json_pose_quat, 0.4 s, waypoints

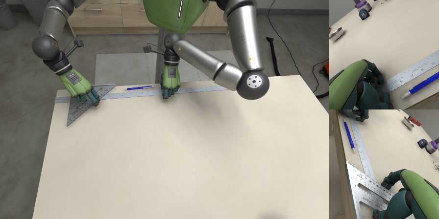R 538 -110 15, 1 0 -100, 15 99 0, 56, tips 15 13 125, 23 84 126, 6 84 125, -10 40 62, -21 39 56. L 342 134 -4, 7 -9 -99, -79 -61 0, 13, tips 17 -26 107, 18 -64 108, 6 -44 74, -10 -40 65, -22 -39 59. Camera 758 295 604, -48 -16 -86, -47 88 10
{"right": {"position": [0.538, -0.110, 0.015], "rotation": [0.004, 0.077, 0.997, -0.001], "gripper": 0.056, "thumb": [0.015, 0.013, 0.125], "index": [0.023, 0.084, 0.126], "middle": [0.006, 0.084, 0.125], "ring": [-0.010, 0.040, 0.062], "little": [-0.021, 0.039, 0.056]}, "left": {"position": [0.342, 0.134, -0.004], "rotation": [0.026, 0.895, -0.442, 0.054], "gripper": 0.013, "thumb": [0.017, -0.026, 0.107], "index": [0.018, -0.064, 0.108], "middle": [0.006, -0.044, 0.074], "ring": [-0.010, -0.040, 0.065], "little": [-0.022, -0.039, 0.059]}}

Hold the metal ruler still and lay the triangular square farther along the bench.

{"right": {"position": [0.538, -0.110, 0.011], "rotation": [0.003, 0.077, 0.997, 0.001], "gripper": 0.059, "thumb": [0.014, 0.009, 0.125], "index": [0.024, 0.084, 0.126], "middle": [0.006, 0.083, 0.126], "ring": [-0.010, 0.041, 0.062], "little": [-0.021, 0.040, 0.056]}, "left": {"position": [0.343, 0.134, -0.007], "rotation": [0.025, 0.895, -0.442, 0.053], "gripper": 0.000, "thumb": [0.017, -0.031, 0.104], "index": [0.019, -0.057, 0.104], "middle": [0.006, -0.044, 0.069], "ring": [-0.010, -0.040, 0.060], "little": [-0.020, -0.040, 0.055]}}
